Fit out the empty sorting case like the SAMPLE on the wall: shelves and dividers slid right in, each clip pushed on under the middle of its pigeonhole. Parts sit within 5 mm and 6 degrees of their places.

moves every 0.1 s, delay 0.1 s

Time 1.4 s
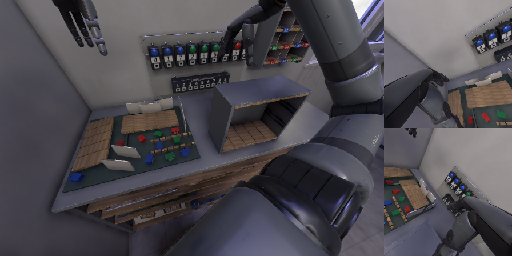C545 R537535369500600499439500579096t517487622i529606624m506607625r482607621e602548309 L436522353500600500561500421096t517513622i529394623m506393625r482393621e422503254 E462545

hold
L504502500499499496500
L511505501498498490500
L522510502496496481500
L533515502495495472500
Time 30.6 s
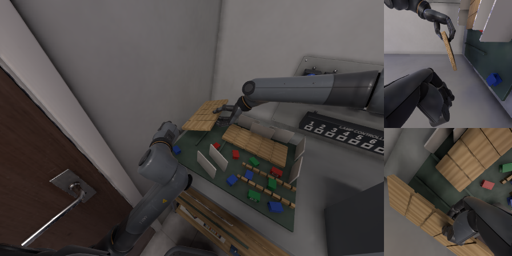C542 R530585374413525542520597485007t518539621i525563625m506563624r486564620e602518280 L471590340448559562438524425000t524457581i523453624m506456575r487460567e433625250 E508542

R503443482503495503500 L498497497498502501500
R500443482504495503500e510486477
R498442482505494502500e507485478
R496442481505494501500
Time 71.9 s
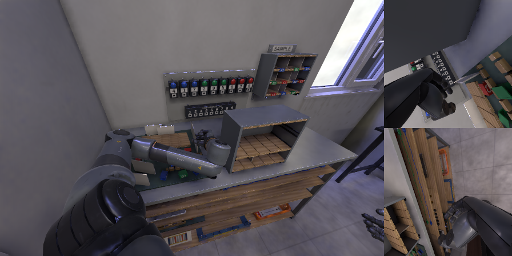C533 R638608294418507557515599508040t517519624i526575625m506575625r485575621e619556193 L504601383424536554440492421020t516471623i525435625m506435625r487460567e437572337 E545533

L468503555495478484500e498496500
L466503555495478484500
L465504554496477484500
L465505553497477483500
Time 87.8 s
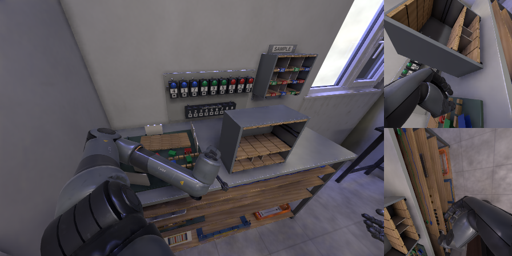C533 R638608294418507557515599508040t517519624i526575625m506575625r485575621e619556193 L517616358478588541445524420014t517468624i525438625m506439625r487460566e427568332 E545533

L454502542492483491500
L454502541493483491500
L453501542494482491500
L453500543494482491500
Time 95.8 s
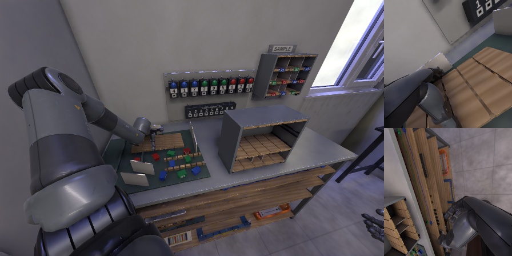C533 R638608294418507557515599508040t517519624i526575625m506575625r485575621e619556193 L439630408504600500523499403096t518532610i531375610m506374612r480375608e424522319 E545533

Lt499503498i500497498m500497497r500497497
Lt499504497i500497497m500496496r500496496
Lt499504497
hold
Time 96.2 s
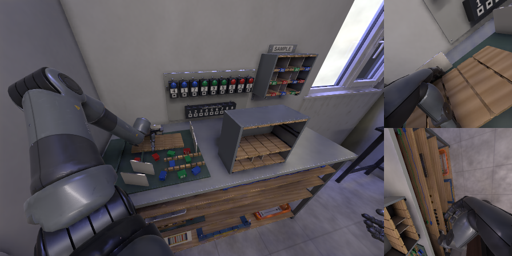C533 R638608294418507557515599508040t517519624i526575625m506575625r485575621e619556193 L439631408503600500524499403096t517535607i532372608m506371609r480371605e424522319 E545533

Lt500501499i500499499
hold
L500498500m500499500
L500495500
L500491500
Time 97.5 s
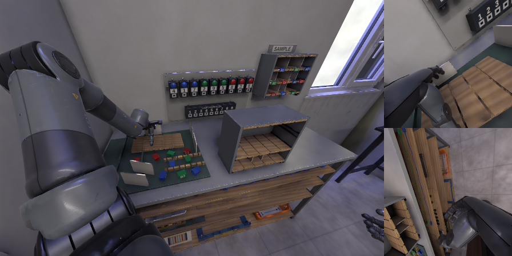C533 R638608294418507557515599508040t517519624i526575625m506575625r485575621e619556193 L440618407504600500524500403096t517537606i532371606m506369608r480370604e430511315 E545533

hold
L507501501
L516503504
L527506508500500501500
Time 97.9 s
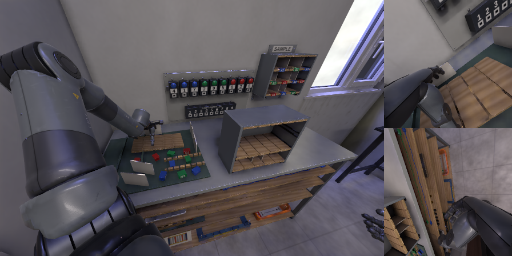C533 R638608294418507557515599508040t517519624i526575625m506575625r485575621e619556193 L442618407503600501524500403096t517537606i532371606m506369608r480370604e431512315 E545533

L536507511499500502500
L541509511499500503500
L542509510
L533506509500500501500e489532513
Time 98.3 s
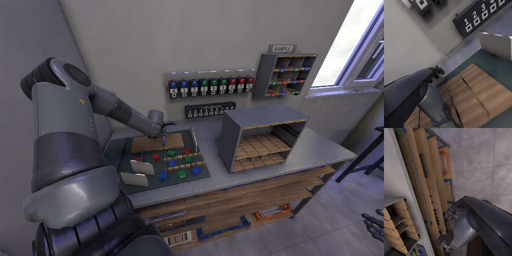C533 R638608294418507557515599508040t517519624i526575625m506575625r485575621e619556193 L457622411500600499524499403096t517537606i532371606m506369608r480370604e430518321 E545533

L524502507500500501500e507512511
L523502506e526495511
L526505505500501501500
L525511505
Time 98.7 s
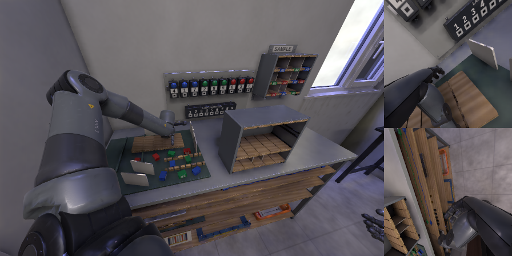C533 R638608294419508557515599508040t517519624i526575625m506575625r485575621e620556193 L469624414498600499524499403096t517537606i532371606m506369608r480370604e433525326 E545533

L519515504
L510517502
L502515500
L500511500
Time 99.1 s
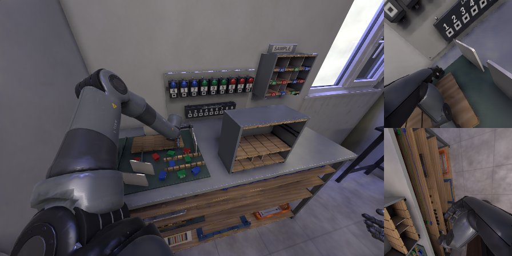C533 R638608294418508557515599508040t517519624i526575625m506575625r485575621e619556193 L475631416498600498523499403096t517537606i532371606m506369608r480370604e446525331 E545533

L500508500
L500505500
L500503500
hold
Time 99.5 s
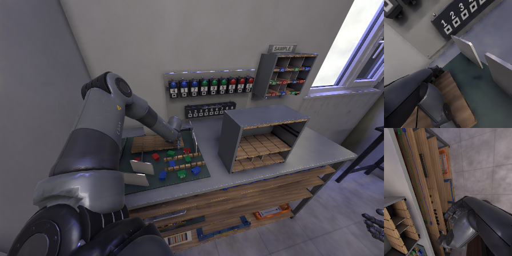C533 R638608294418507557515599508040t517519624i526575625m506575625r485575621e619556193 L475633416498600499523499403096t517537606i532370606m506369608r480370604e447526332 E545533

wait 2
Lt500496503m500505504r500503503
Lt500493507m500510508r501509508
Lt500491509m500506505r501506505
Lt500497502i500503502m500500498r500502501
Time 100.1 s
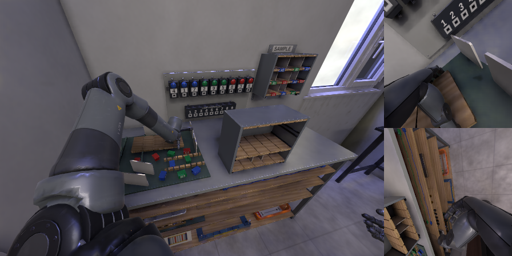C533 R638608294418507557515599508040t517519624i526575625m506575625r485575621e619556193 L475633416498600499523499403096t517535608i532370606m506371610r480371606e447527332 E545533

Lt499498500i500504503m500501498r500503502
Lt499497500i500506504m500503500r500504502
Li500505503m500503501r500503502
Li500505504m500505503
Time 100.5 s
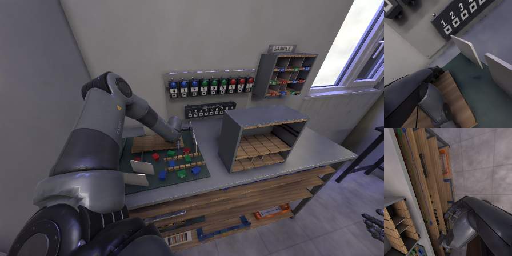C533 R638608294418507557515599508040t517519624i526575625m506575625r485575621e619556193 L475633416498600499523499403096t517534609i532372607m506372610r480372607e447526332 E545533

Lt500496503i500503503m500504503r500502501
hold
Lm500503502
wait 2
L500502499500499500500
L500502500500498500500
L500502501500496501500
L501501502500494501500
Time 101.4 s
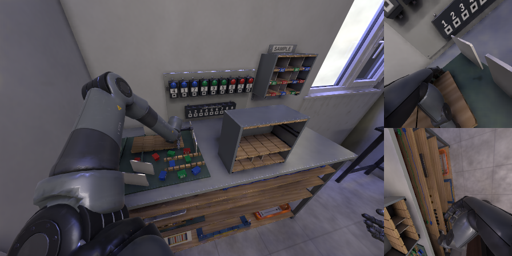C533 R638608294418507557515599508040t517519624i526575625m506575625r485575621e619556193 L475633416498600499524499403096t516534609i532372608m506373611r480372607e448527332 E545533

L501501502500493500500
L501501503501493500500t503495503i500501500r499502501
L499501503501493500500r499502501
L496501502501494500500t504494504i500502501m500501500r499501500
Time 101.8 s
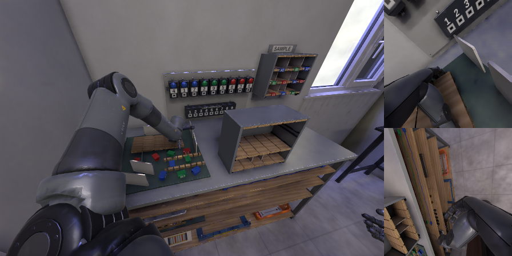C533 R638608294418507557515599508040t517519624i526575625m506575625r485575621e619556193 L476633417498600499532499405096t515535608i531374610m506374612r480372607e451527333 E545533

L490501500501496501500r499501500
R500500501 L484502498r499501501
L481502497t499493505r499501500
L479502497r499501501
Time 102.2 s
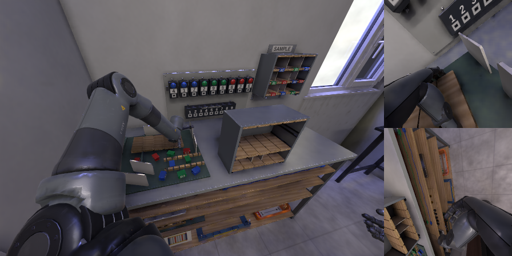C533 R638608294418507557515599508040t517519624i526575625m506575625r485575621e619556194 L473633417498600499536500407096t520535608i531376611m506374612r480372606e449527333 E545533

L479503497500499501500t496493504r499502501
R499500502 L479503497r499501501
L482503498m500499500
L487504499501499501500t498494504m500501500
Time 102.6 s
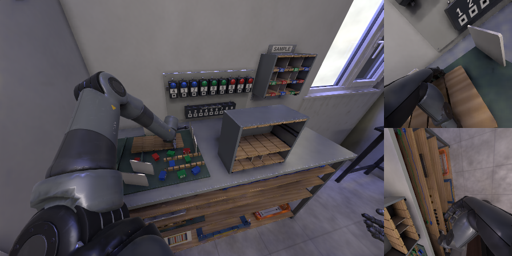C533 R638608294418507557515599508040t517519624i526575625m506575625r485575621e619556194 L465632416497600498537499407096t519535608i531376611m506374612r480372606e443526331 E545533

R499499500 L491504500t497494504i500501501
Lt496493505m500502501r500502501
L493503500t496492505i500502501
Lt496491506m500502501
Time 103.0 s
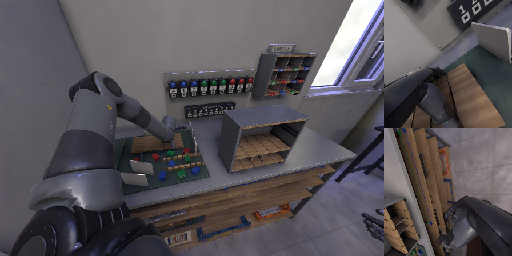C533 R638608294418507557515599508040t517519624i526575625m506575625r485575621e619556194 L463632415497600498538499407096t521535608i531377611m506374611r480371606e441526331 E545533

L493504500t495490506i500502501
Lt495489507i500502501
L494503500m500502501
L495503502
L495503506
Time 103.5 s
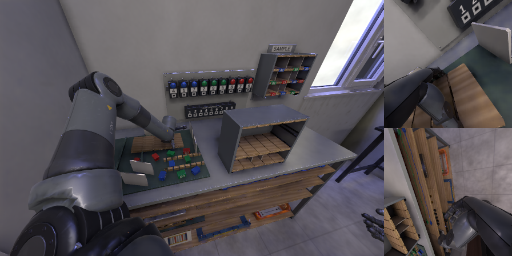C533 R638608294418507557515599508040t517519624i526575625m506575625r485575621e619556194 L464632415497600498538499407096t521534608i531378612m506375612r480372606e441526330 E545533

L494502510i500502501
L494502511
L494503509
Lt496493505i500499499m500499499r500501500
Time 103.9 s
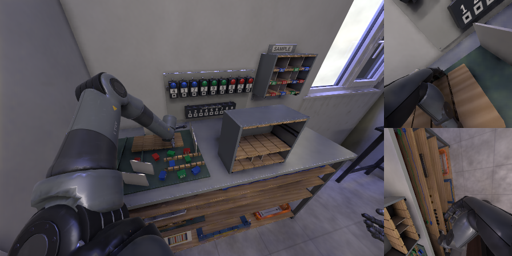C533 R638608294418507557515599508040t517519624i526575625m506575625r485575621e619556194 L463632418497600498538499407096t520534608i531379612m506376612r480372607e444527332 E545533

Lt497499501i501494496m500496497r500498498
L495503502501501501500t497502498i501492494m500494495r500497497
Lt496502498i501493495
Lm500497498
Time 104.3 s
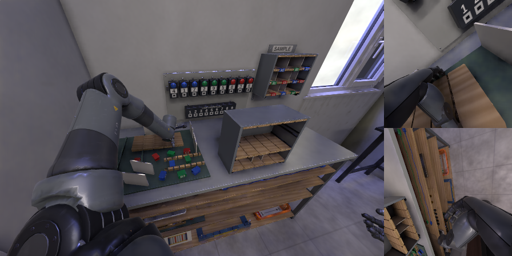C533 R638608294418507557515599508040t517519624i526575625m506575625r485575621e619556193 L463632419497600498538500407096t520537606i532373608m506371609r480370604e444527332 E545533

Lt495500499
Lt494500500
hold
Lt494500500
Lt494500499
R498500501500499499500 L496501501t494500499
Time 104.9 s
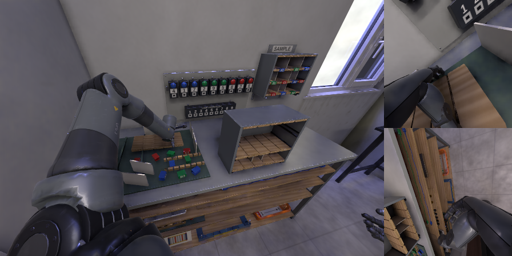C533 R638608294418507557515599508040t517519624i526575625m506575625r485575621e619556194 L463632419497600498538500407096t519537606i532370606m506369608r480369604e444527332 E545533

R492499503500495497500 L496499501t494500499
R484498507501490494500 L496495501
R473496513502483489500 L498487501
R463495516503477486500 L500478501t501500500
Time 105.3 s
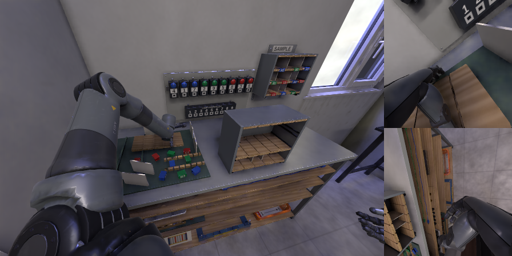C533 R631607296412515544523597513040t517519624i526575625m506575625r485575621e619555196 L462629418496600499537500407096t513537606i532370606m506369608r480369604e442526330 E545533

R459495516504475484500e500491517 L501470500t504500500e486490491
R458495516504473483500 L501466499
R460494514504473483500 L501471499
R462495512503473484500 L500482499
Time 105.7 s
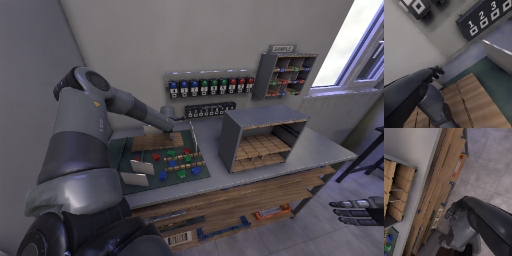C533 R615606302407533513536589528040t517519624i526575625m506575625r485575621e619553202 L463618419497600499537500407096t516536607i532370606m506369608r480369604e437523327 E545533

R464495510503473484500 L500491500
R465495509504473484500 Lt500501499
R467495506504473484500e496488519
R469495504504473484500
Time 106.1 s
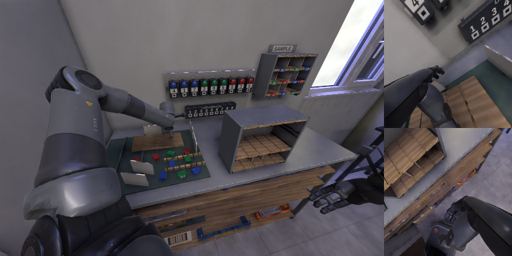C533 R600604304420555479540577549040t517519624i526575625m506575625r485575621e618550210 L463615418497600499537500407096t517536607i532370606m506369608r480369604e434523325 E545533

R470494503503473484500
R471495503503473484500
R474495502503473485500
R475495500502473485500
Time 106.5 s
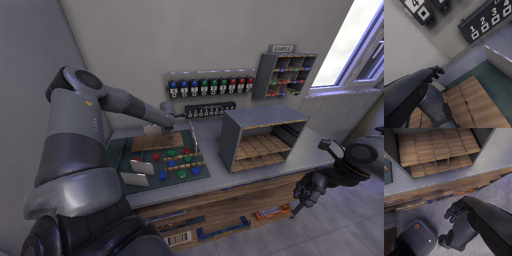C533 R587602305455575452531564570040t517519624i526575625m506575625r485575621e615544220 L463614418496600499537500407096t517536607i532370606m506369608r480369604e434523325 E545533

R476495499502473484500e492486516
R478495499502473484500
R479495498502473484500
R480495498501474484500
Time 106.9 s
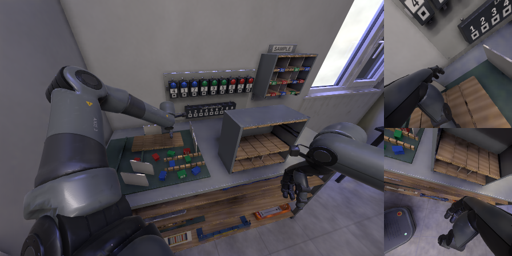C533 R580601304491582444516557581040t517519624i526575625m506575625r485575621e612539225 L463614418497600499537500407096t517536607i532370606m506369608r480369604e434523326 E545533

R481494498500473484500
R482494497500473484500
R482495496500473484500e489486512
R483495496499474484500
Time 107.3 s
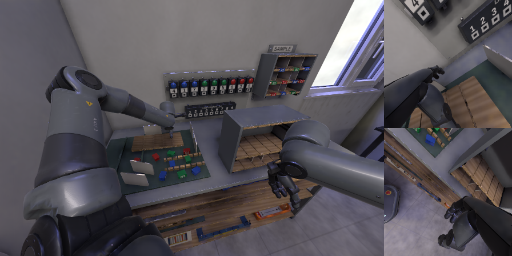C533 R573598304534580450496554584040t517519624i526575625m506575625r485575621e608535231 L463614418496600499537500407096t517536607i532370606m506369608r480369604e434523325 E545533

R484494496498474483500
R484494496498474483500
R485494495498474483500
R487494495498476484500
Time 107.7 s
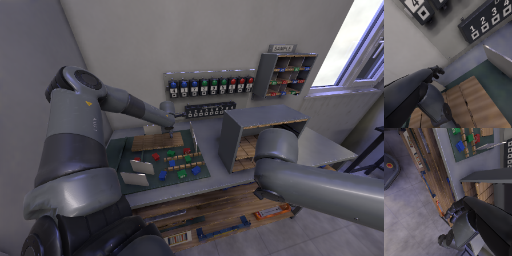C533 R567595303570565470478560577040t517519624i526575625m506575625r485575621e603529236 L463614418496600499537500407096t517536607i532370606m506369608r480369604e434523325 E545533

R490496496498481487500
R493497497499487492500
R497499499499494496500
R500500500
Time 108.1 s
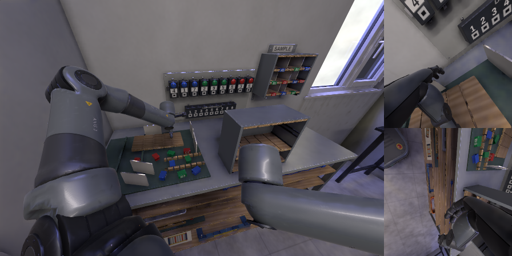C533 R564592302585551489469566569040t517519624i526575625m506575625r485575621e600526239 L463614418497600499537500407096t517536607i532370606m506369608r480369604e434523325 E545533

hold
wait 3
R500500499
R500500498
hold
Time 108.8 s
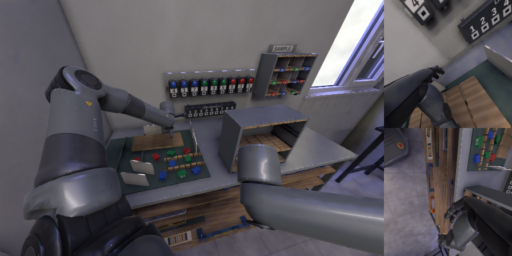C533 R564592302586551489470566568040t517519624i526575625m506575625r485575621e599525239 L463614418496600499537500407096t517536607i532370606m506369608r480369604e434523325 E545533

hold
hold
Lt505498502i500499500
Lt535475510i500496498m500497500r500499500
Lt562437504i501494496m500490500r500498500
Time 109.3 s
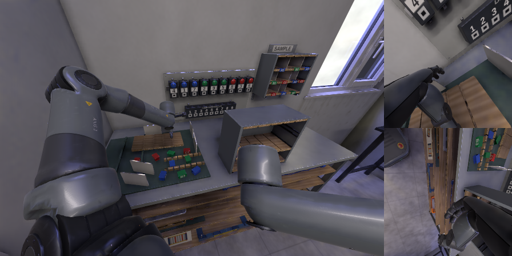C533 R564592301585551488470566568040t517519624i526575625m506575625r485575621e599525239 L463614418497600499537500407096t520535608i532370606m506369608r480369604e434523325 E545533

Lt560402483i501492494m500482496r499491497
Lt518389461i501491492m500483494r499491497
Lt485417462m500491497r499491495
Lt471454478i500497497
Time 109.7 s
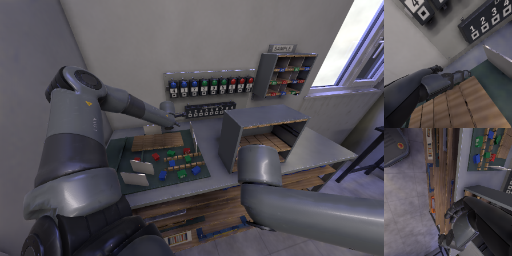C533 R564592301585551489470566568040t517519624i526575625m506575625r485575621e599525239 L463614418497600499537500407055t586426587i533360598m506349603r479360600e434523325 E545533

Lt485487495i500503504m500502502
Lt493504506i497522520m500524516r501507507
Lt492520513i494554530m500570518r504543522
Lt482533512i491583523m500598485r508588506
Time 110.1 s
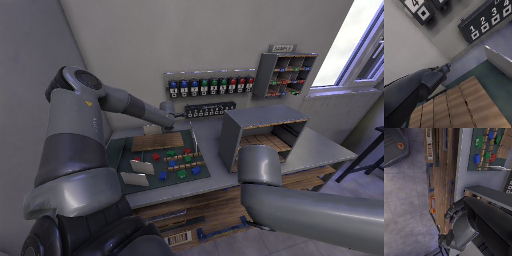C533 R564592301585551489470566568040t517519624i526575625m506575625r485575621e599525239 L463614418496600499537500407021t562403579i532369609m506362614r479361602e434523325 E545533

Lt471542503i493572508m500580458r507590468
Lt469539495i496542498m500539455r504559451
Lt480524494
Lm500501492r500503488
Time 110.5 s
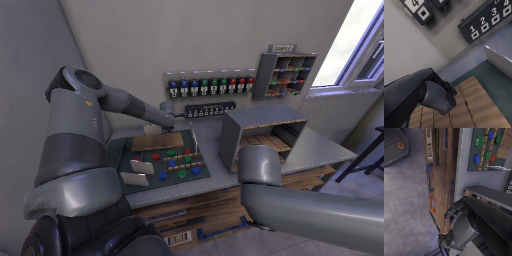C533 R564592301585551489470566568040t517519624i526575625m506575625r485575621e599525239 L463614418496600499537500407000t535448588i523454623m506456579r487459577e434523325 E545533

Lt491505497i500496501r500501494
Lt491504496i500496501m500500499r500500495
L500499500t492504495
L499496501501500499500i501492503
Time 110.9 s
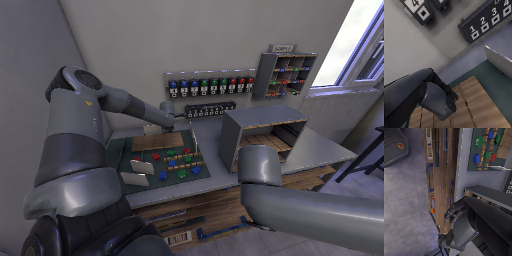C533 R564592301585551489470566568040t517519624i526575625m506575625r485575621e599525239 L463614418496600499537500407000t535452587i523465618m506456575r487460567e434523325 E545533

L498494503t492504496
L498492504501500498500t493504495i501489505
L499490505502499497500t493505496
L499489505502499497500t493505495i501487507
